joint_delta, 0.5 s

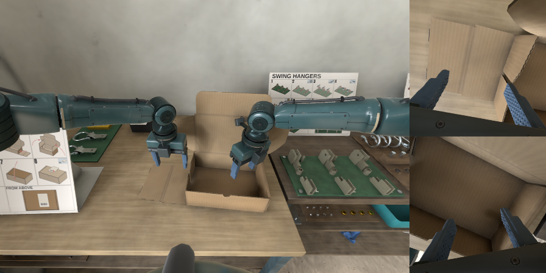R joints 95 44 -108 105 89 -71 35, 455 -176 107, 5 7 -100, 43 -90 -4, 67. L joints 97 16 -112 80 99 -70 48, 514 56 103, 3 0 -100, -22 -97 0, 84. Torso joints 420. Base. Camera 114 -10 538, 77 -9 -63, -12 -99 0

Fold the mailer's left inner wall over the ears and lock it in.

R456504496485480556269509 L446552470457502545406526 T497 B500500500
